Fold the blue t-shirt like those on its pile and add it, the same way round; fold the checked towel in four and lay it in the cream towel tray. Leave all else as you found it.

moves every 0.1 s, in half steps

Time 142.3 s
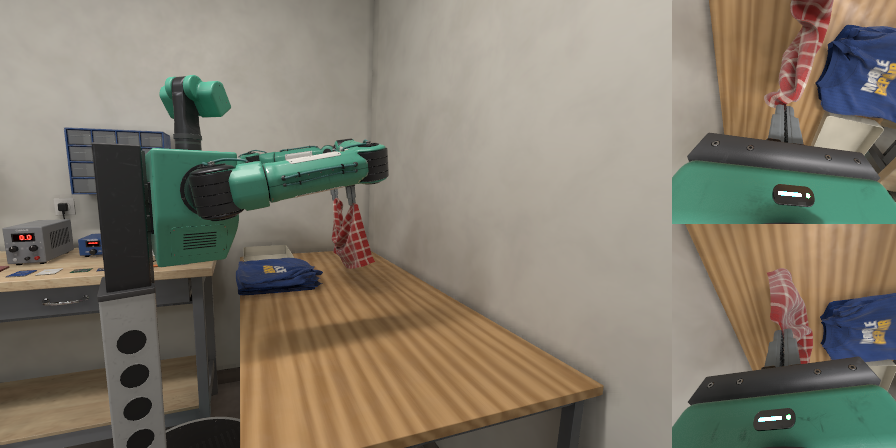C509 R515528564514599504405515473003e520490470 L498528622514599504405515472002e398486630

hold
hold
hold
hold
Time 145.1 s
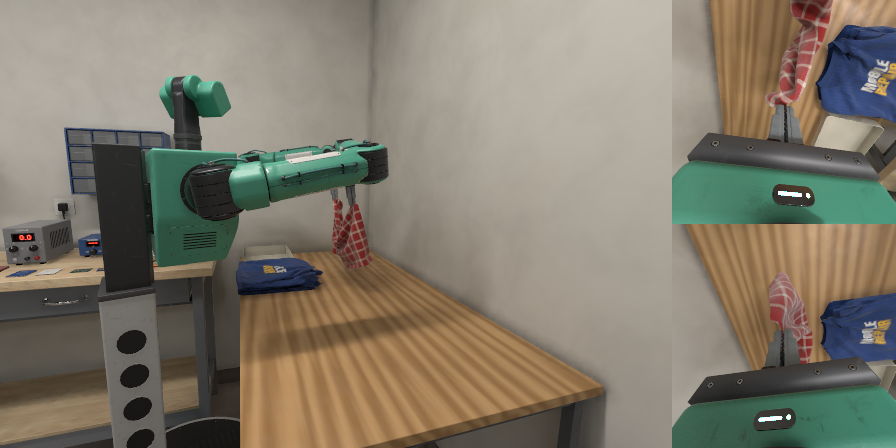C509 R515528564514599504405515473003e520490470 L498528622514599504405515472002e398486630

hold
hold
hold
hold
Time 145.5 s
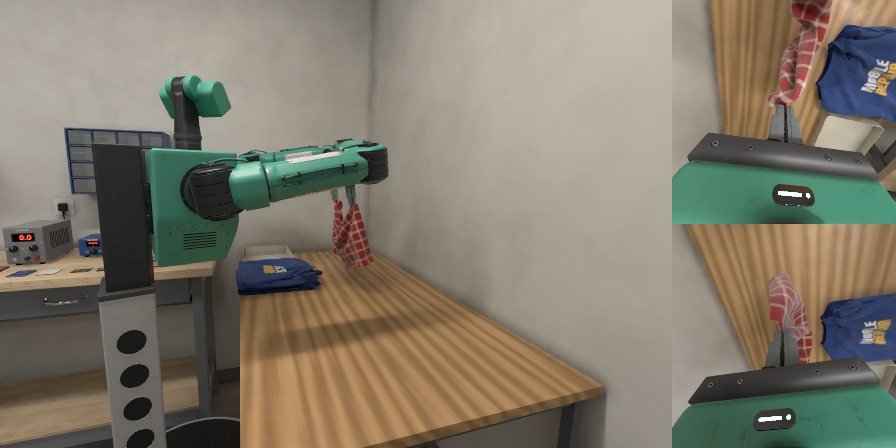C509 R515528564514599504405515473003e520490470 L498528622514599504405515472002e398486630

R503500482 L503498486
R509502463 L508500475
R517502441 L513502461
R522504427 L516502451502500498500
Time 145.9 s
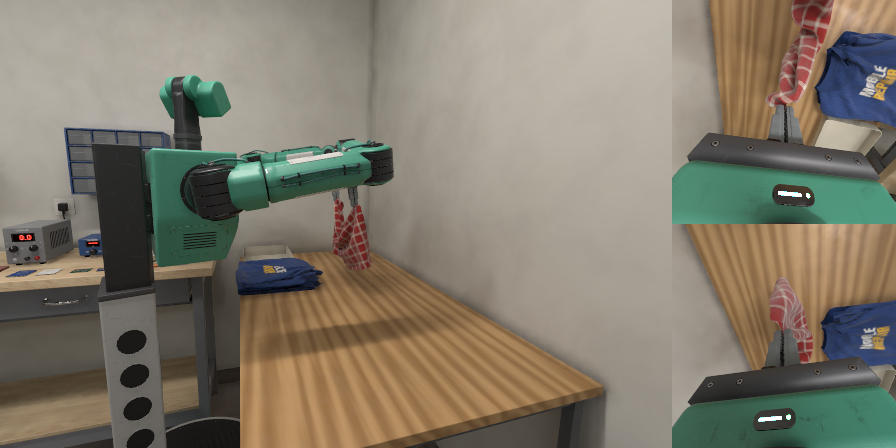C509 R518529555515599505405515473003e522491464 L500529616514599504405515472002e400486629

R524504422 L516502447
R524504424500500498500 L516504447
R524504426 L516504449e529498484
R524504426 L516504449500500498500e527496484
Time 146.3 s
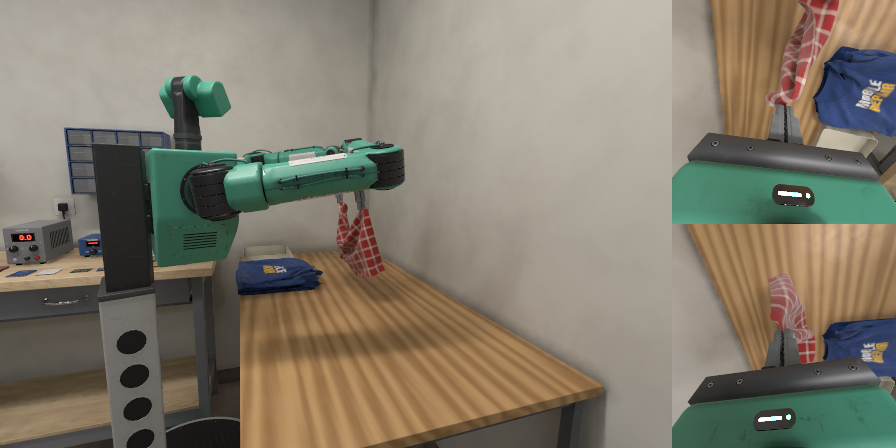C509 R523530539516599505405516473003e526493448 L504530605515599505405516472002e405486626

R522504423 L516504449e527498484
R522504423 L516504449
R524504426500500498500 L516502449500500498500
R524504426 L516504449
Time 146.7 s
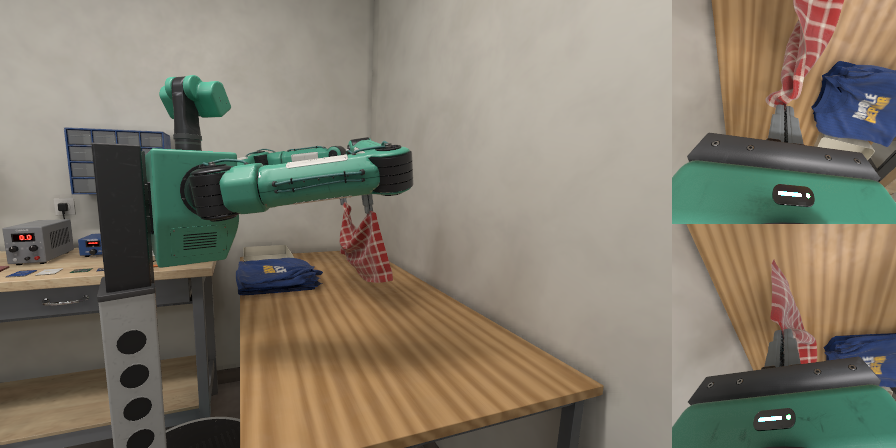C509 R529532523516598505405517473003e527495431 L508531594516599505405517472002e410485623

R522504425 L514504451
R522504425 L514504451500502498500
R522506425500500498500 L516504451e532498478
R522504425 L516504451500500498500e532496476
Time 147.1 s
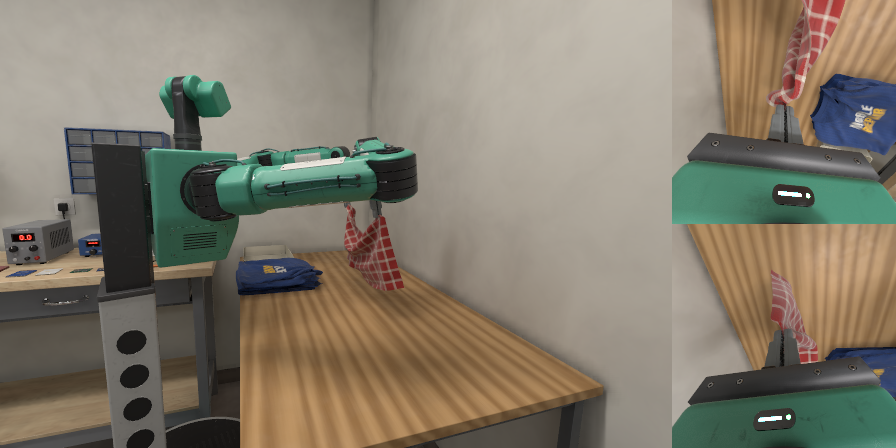C509 R534533507517598506406518473003e526498415 L512533584517598505405518473002e416485619

R522504425 L514504451e532498476
R522504425 L514504451500500498500
R522504427500500498500 L516504451
R522504427 L516504451500500498500
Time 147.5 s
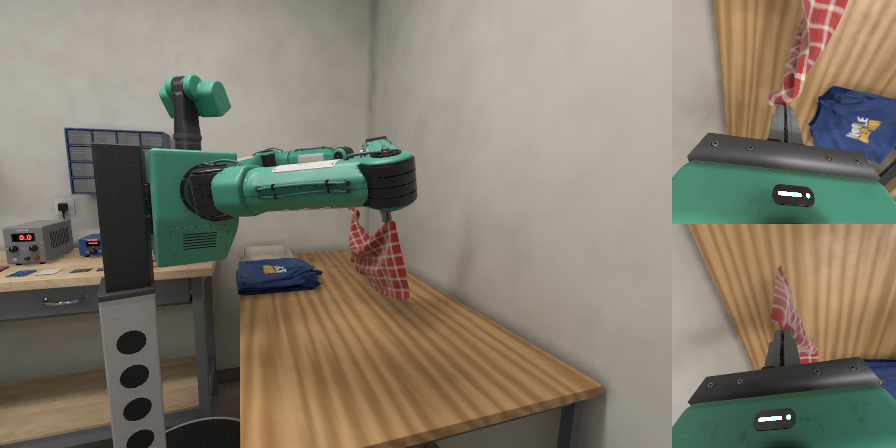C509 R539534491518598506406519473003e521500399 L516534573518598505406518473002e422484614

R522504427 L514506451
R522504427e471504438 L514504453
R519502435 L511504457500500498500
R514502445500500498500 L509502463e522498478
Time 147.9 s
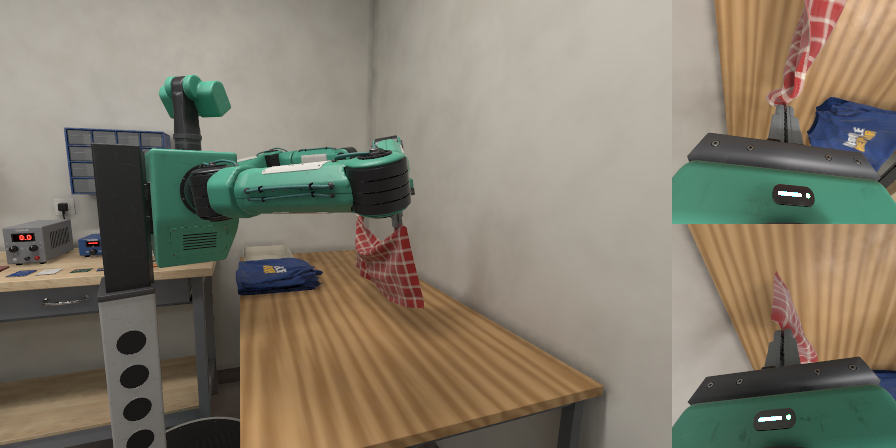C509 R544536476518598506406519473003e515502385 L519535563518598506406519473002e428485609

R511500459 L506502474e517496481
R506500470 L505500482
R501498486
L498498498
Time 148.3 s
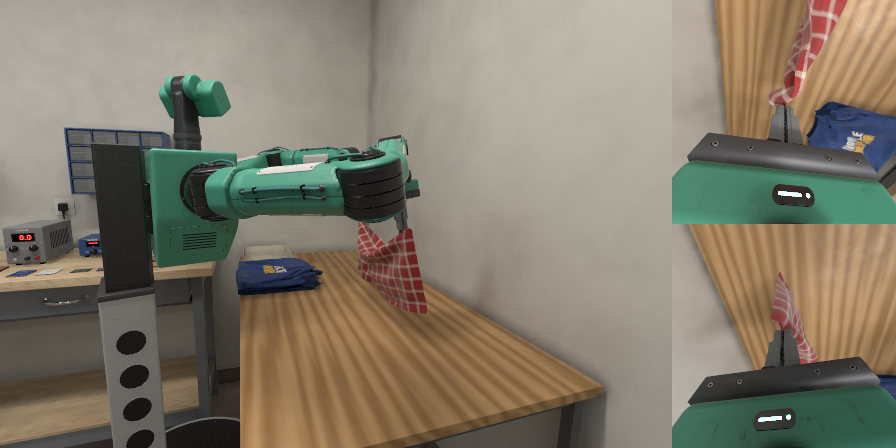C509 R546536471519598506406520472003e511503380 L520536560519598506406519473002e430484606

hold
hold
hold
R498498500
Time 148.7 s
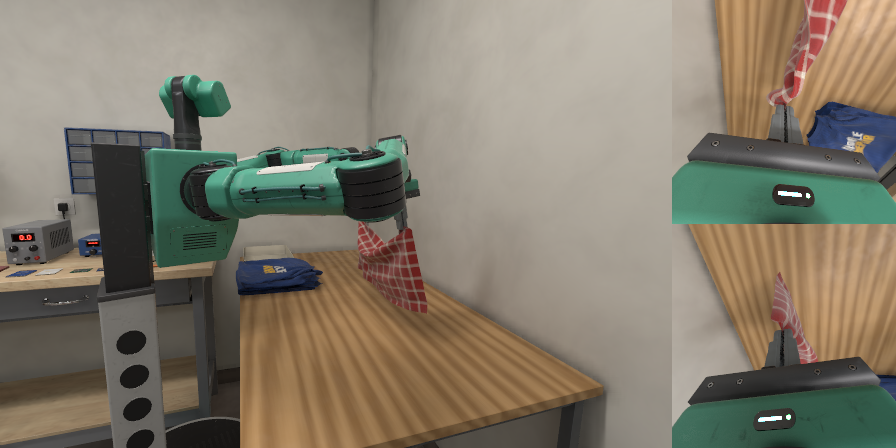C509 R546536471519598506406520473003e511503380 L520536560519598506406519473002e430484606

R498498502 L494498502
R496498504
L494498504
hold
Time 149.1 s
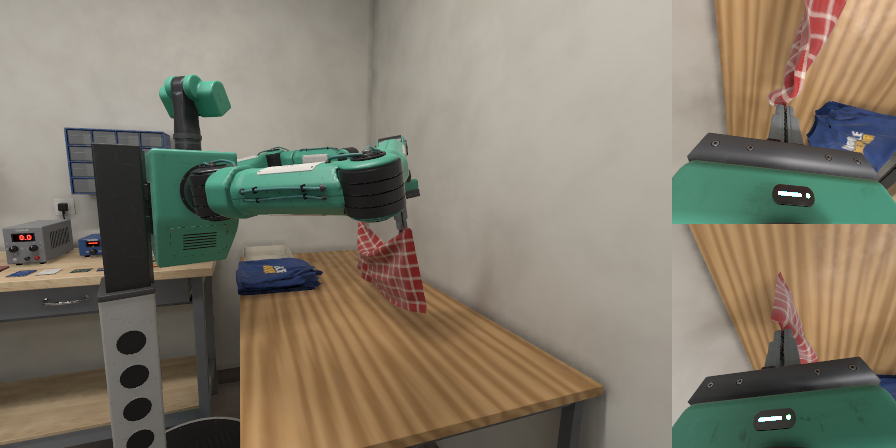C509 R546536471519598506406520473003e512503380 L520536560519598506406519473002e430484607

hold
hold
hold
hold
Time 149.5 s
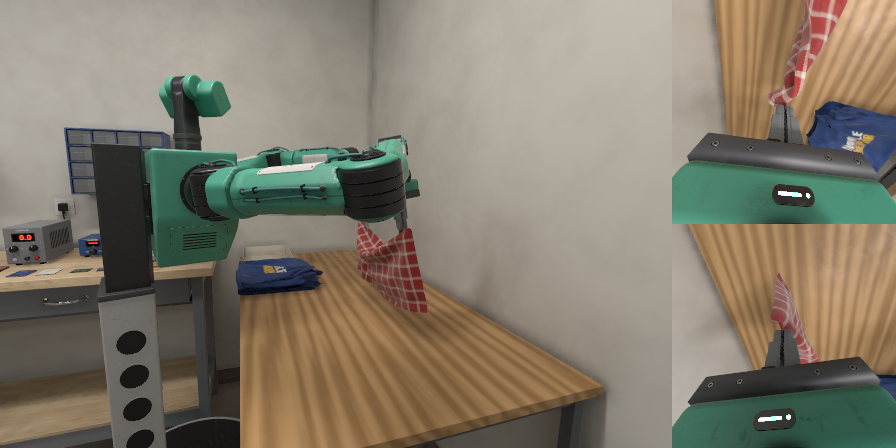C509 R546536471519598506406520473003e512503380 L520536560519598506406519473002e430484607

hold
hold
hold
hold
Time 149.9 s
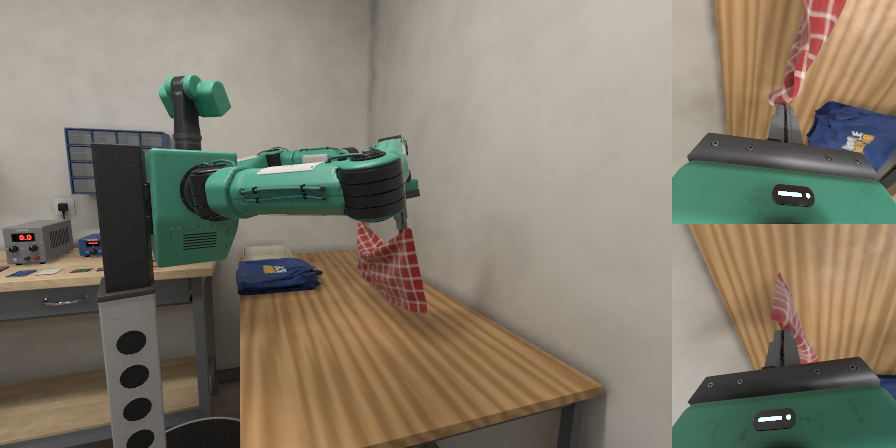C509 R546536471519598506406520473003e512503380 L520536560519598506406519473002e430484607

hold
hold
hold
hold
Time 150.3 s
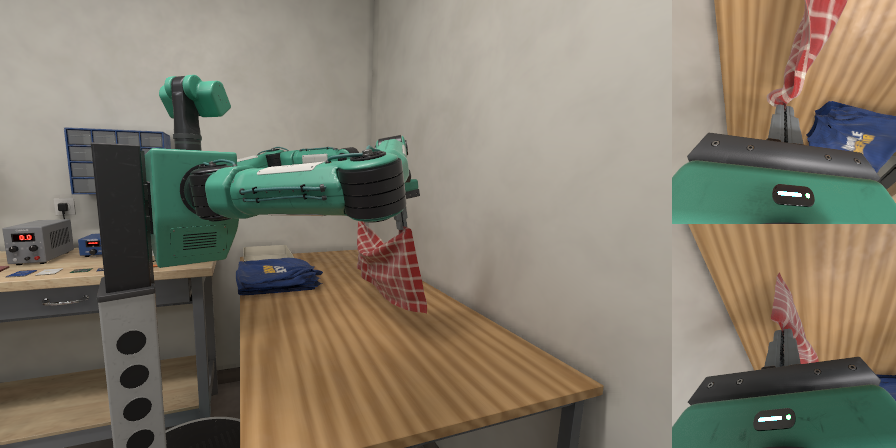C509 R546536471519598506406520473003e512503380 L520536560519598506406519473002e430484607

hold
hold
hold
R498502498 L498504502
R498508496 L498510502
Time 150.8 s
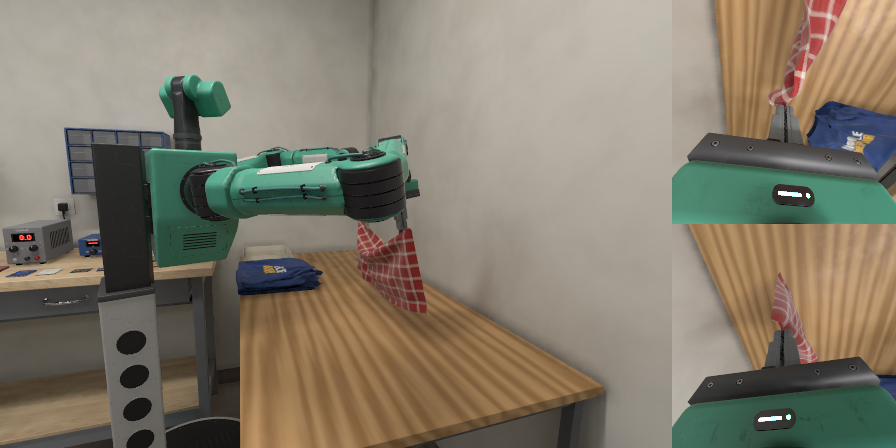C509 R546536471519598506406520473003e511503380 L520536560519598506406519473002e430484607

R501516492 L498516504
R503522490 L498520506
R503524490 L497524508
R503522490 L498524506
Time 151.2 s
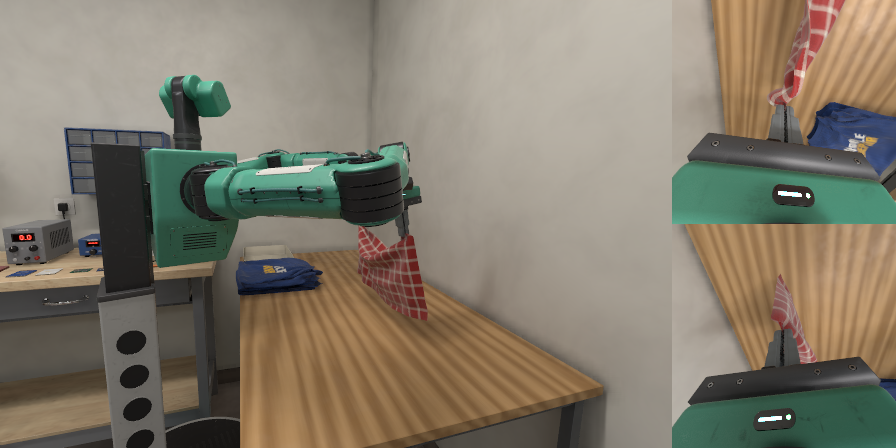C509 R547541469519598506406520473003e510504378 L520541561519598506406519473002e430487608

R503522488 L498522506
R503522488 L498522506
R501520490 L498520506
R501516492 L498518506
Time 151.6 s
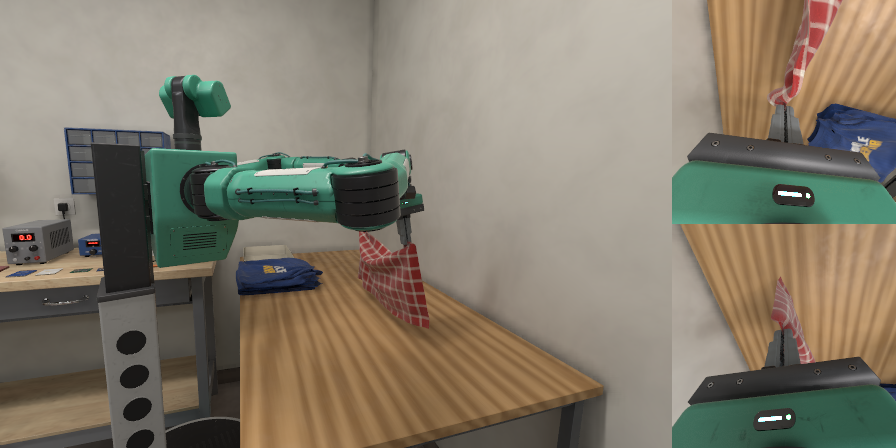C509 R548546467519598506406520473003e509506376 L520545562519598506406519473002e430490608

R500512494 L496512506
R500508496 L496508504
L498504502
L498500500
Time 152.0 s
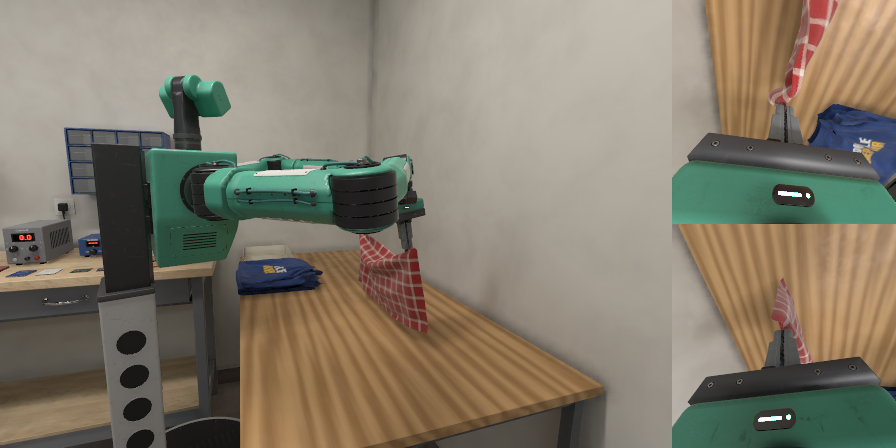C509 R548549465519598506406520472003e508507375 L520548563519598506406519473002e430491609

hold
hold
hold
hold
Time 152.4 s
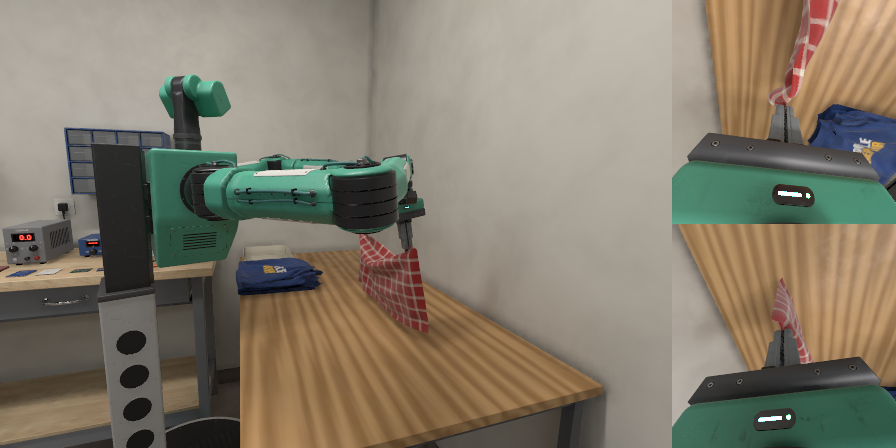C509 R548549465519598506406520473003e508507375 L520548563519598506406519473002e430491609

R496496502
hold
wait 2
R500506498 L500506504
R504516494 L502516506e504504496
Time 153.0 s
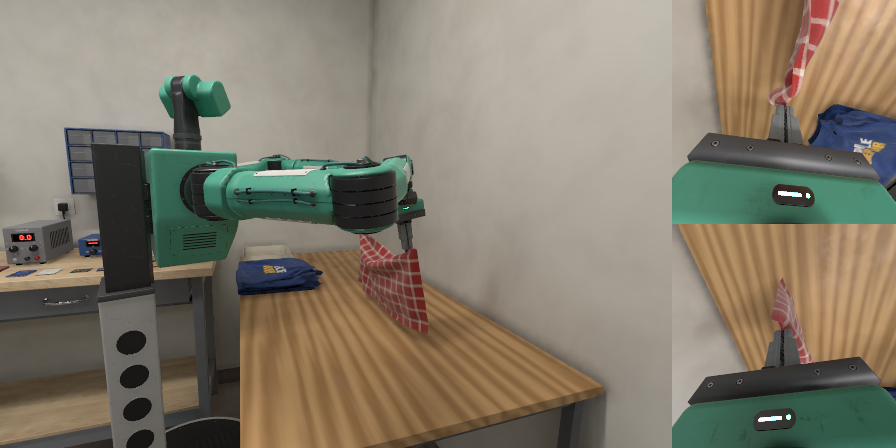C509 R549550465519598506406520472003e508507375 L521550563519598506406519473002e430491609

R503528492 L500530506
R496538494 L494536504
R483538493 L480540498
R471534492 L468534496
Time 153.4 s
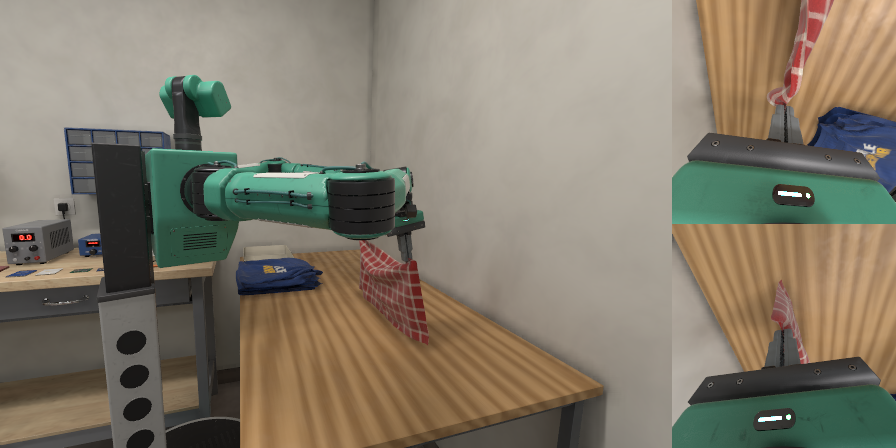C509 R548557464519598506406520473003e506509373 L520557564519598506406519473002e430494610

R465530491 L463532491
R465530491 L463530491
R465532491500500502500 L465532489500500502500
R465532491 L467534491
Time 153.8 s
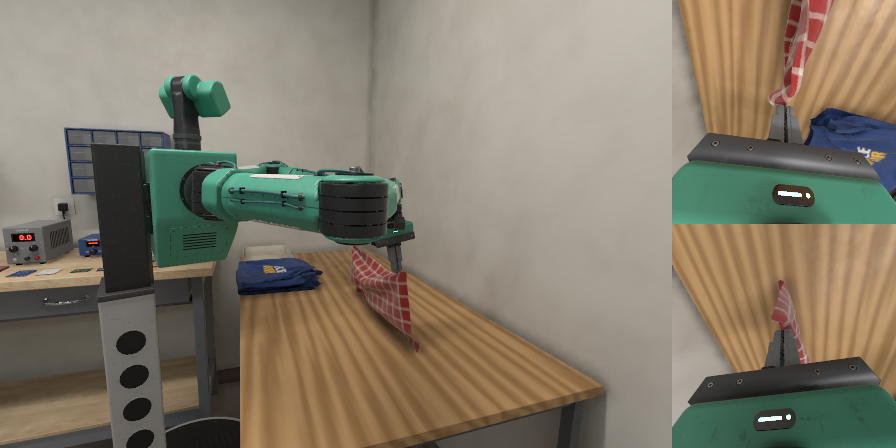C509 R540565461518598506406519472003e504510369 L512565561518598506406519473002e427497613

R465532491500502502500 L465534491498500502500
R465532491498500502500 L463532491498500502500e491510509
R463530491498500502500 L465530491500500502500
R465530489500500502500 L465530491500500502500
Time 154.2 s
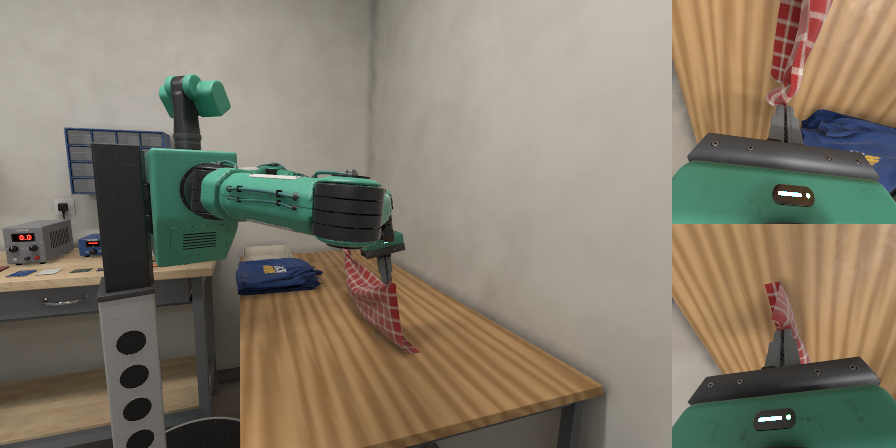C509 R533572459517598505405518473003e501511367 L505572559517598505405517472002e425500615

R465530489500500504500 L463532489
R463532491 L463532491500500502500
R463530491 L465530491500502504500
R463530491500500502500 L463530489
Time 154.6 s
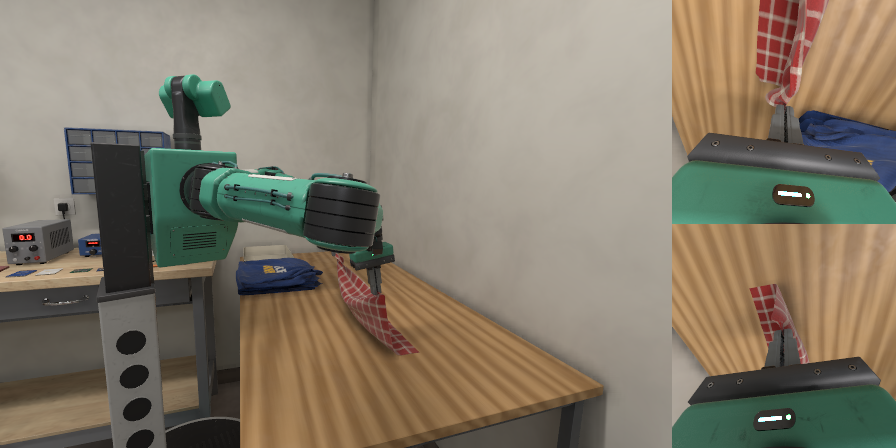C509 R526579457515599505405516473003e499512364 L497579557514599505405515473002e423503617

R463528491500500502500 L463530489498500502500
R461528489498500502500 L463530491
R463528489498500502500 L463530491500500502500
R461528491 L461530491500500502500
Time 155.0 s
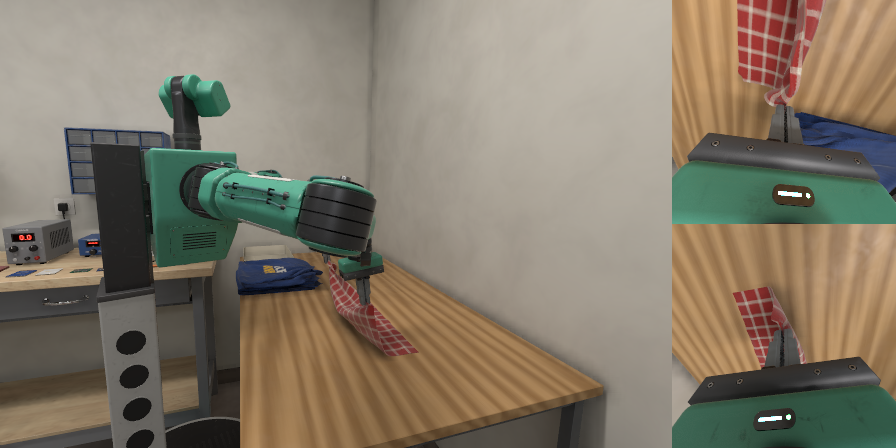C509 R518586455514599504405514472003e497513363 L489586555513599504405514473002e421507619

R463528491500500502500 L461528489500500502500e496510504
R461528489500500504500 L461526489500500502500
R461526489 L461526489500500502500
R461526489500500502500 L461528489498500504500
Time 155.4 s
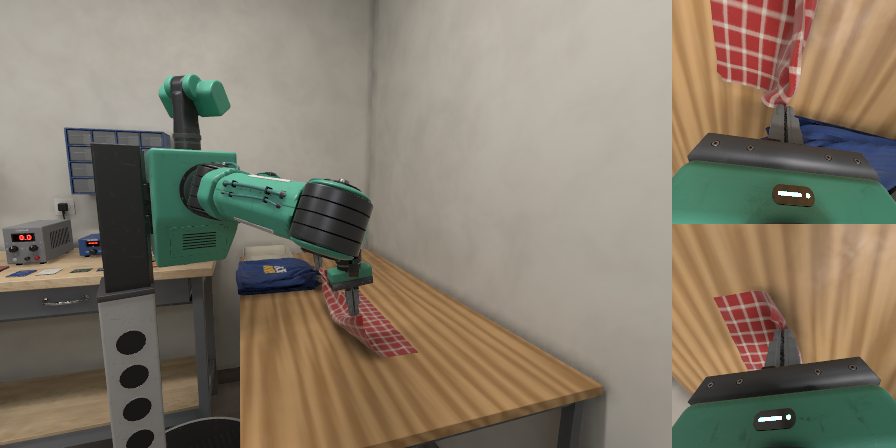C509 R510592453512599504405512472003e495514361 L481592552512599504405512472002e420510620

R459526491 L461526491
R459526489498500502500 L459526491
R463520489 L463522491500500502500
R469518492500500502500 L469518492
